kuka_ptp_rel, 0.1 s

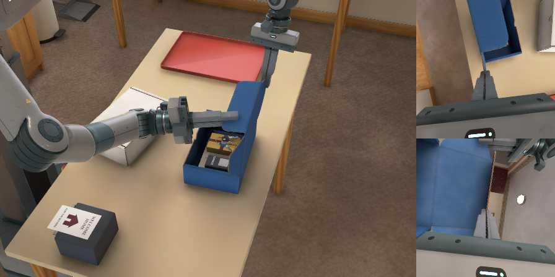R joints 55 28 -105 92 -56 -69 30, 729 -64 224, 96 26 11, -12 0 99, 2. L joints 79 20 -95 49 102 -73 -67, 767 155 186, -6 -24 -97, -100 7 4, 2. Torso joints 864. Base. Camera 967 -1016 1106, -22 68 -70, 95 30 -1

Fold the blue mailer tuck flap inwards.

R: PTP_REL {A1 2.26, A2 1.38, A3 0.65, A4 4.75, A5 9.11, A6 0.69, A7 -4.22}
R: GRIP(30.0)
L: PTP_REL {A1 -0.03, A2 -0.05, A3 0.00, A4 -0.13, A5 0.02, A6 -0.01, A7 -0.08}
L: GRIP(0.5)
